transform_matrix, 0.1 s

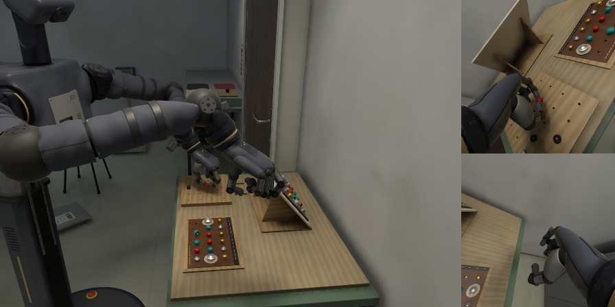R 701 -220 254, 0 0 -100, 100 0 0, 28, tips 16 17 107, 16 77 108, 6 43 74, -10 40 66, -21 39 59. L 485 179 48, 0 0 -100, -99 16 0, 2, tips 18 -34 106, 20 -58 108, 7 -45 63, -10 -42 57, -22 -41 52. Base. Camera 782 -857 625, -19 90 -39, 98 21 1
right matrix: -0.003 1.000 -0.004 0.701 1.000 0.003 -0.003 -0.220 -0.003 -0.004 -1.000 0.254; gripper: 0.028; thumb: 0.016 0.017 0.107; index: 0.016 0.077 0.108; middle: 0.006 0.043 0.074; ring: -0.010 0.040 0.066; little: -0.021 0.039 0.059
left matrix: -0.157 -0.988 -0.003 0.485 -0.988 0.157 0.000 0.179 0.000 0.003 -1.000 0.048; gripper: 0.002; thumb: 0.018 -0.034 0.106; index: 0.020 -0.058 0.108; middle: 0.007 -0.045 0.063; ring: -0.010 -0.042 0.057; little: -0.022 -0.041 0.052
base: 0.000 0.000 0.000

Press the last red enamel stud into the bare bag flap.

right matrix: -0.003 1.000 -0.004 0.701 1.000 0.003 -0.002 -0.220 -0.002 -0.004 -1.000 0.254; thumb: 0.016 0.017 0.106; little: -0.021 0.039 0.058
left matrix: -0.157 -0.988 -0.003 0.492 -0.988 0.157 0.001 0.127 -0.001 0.003 -1.000 0.047; gripper: 0.000; thumb: 0.019 -0.042 0.102; index: 0.021 -0.049 0.103; little: -0.021 -0.041 0.051
